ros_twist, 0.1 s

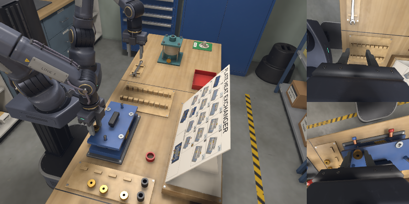R 339 -267 104, 0 -1 -100, 12 99 -1, 39. L 371 155 202, 0 0 -100, 100 0 0, 50. Base. Camera 668 -753 756, -15 72 -67, 97 24 4

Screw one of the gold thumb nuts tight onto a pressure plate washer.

right_twist: {linear: {x: 0.000, y: 0.000, z: 0.000}, angular: {x: 0.00, y: 0.01, z: 0.22}}
right_gripper: {position: 0.000}
left_twist: {linear: {x: 0.000, y: 0.000, z: 0.000}, angular: {x: 0.00, y: 0.00, z: 0.00}}
left_gripper: {position: 0.050}
cmd_vel: {linear: {x: 0.000, y: 0.000}, angular: {z: 0.00}}
